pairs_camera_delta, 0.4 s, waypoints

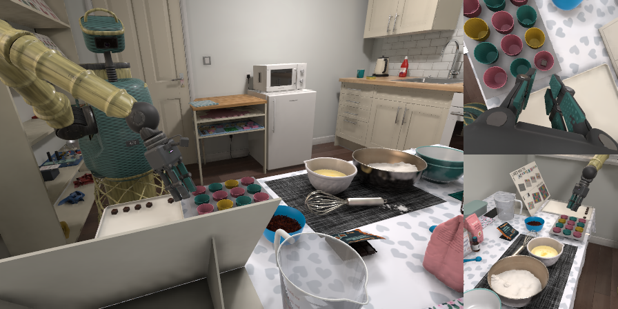R -138 104 685, 44 88 19, -33 36 -88, 28. Base. Camera 424, -5 -93 -37

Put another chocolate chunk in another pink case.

position x=-121 y=+4 z=+48 rotation rx=+0.5 ry=-3.8 rz=-1.1 | base forward=+0 left=+0 turn_left=+0.0
